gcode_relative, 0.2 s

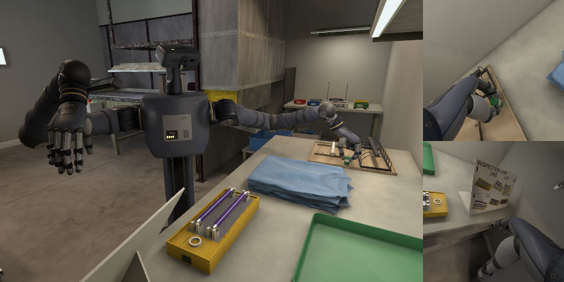R 555 -253 232, 0 0 -100, 100 0 0, 96, tips 15 -12 123, 21 106 124, 4 106 125, -13 107 122, -28 104 102. L 294 716 42, 0 0 -100, -64 -77 0, 13, tips 15 -34 124, 23 -61 125, 6 -62 125, -10 -40 63, -21 -39 57. Base. Camera 1162 -51 444, -94 18 -30, 19 98 -2

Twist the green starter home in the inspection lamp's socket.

T2 G91 G1 X-0.4 Y-0.1 Z19.2 A0.0 B0.0 C0.0 S0.4
T2 M100 (thumb) 0.2 0.8 0.9
T2 M100 (index) 0.0 1.3 -0.2
T2 M100 (middle) 0.1 1.4 -0.6
T2 M100 (ring) 0.0 0.0 -1.2
T2 M100 (little) 0.0 -0.1 -1.2
